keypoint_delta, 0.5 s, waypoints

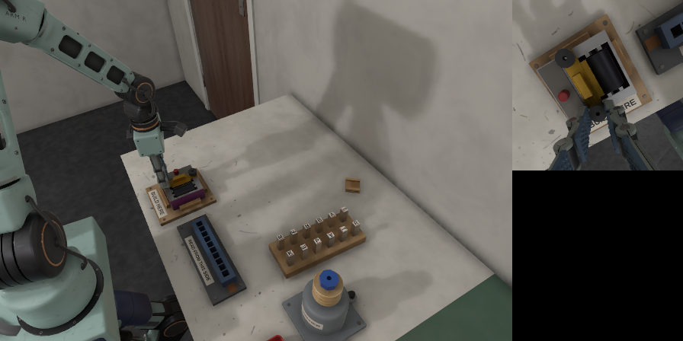R -296 690 671, -2 100 -1, 22 -1 -97, 21. Base. Camera 779, -4 71 70, 100 6 0

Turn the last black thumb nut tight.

R500500501503500514499499482 B500500500
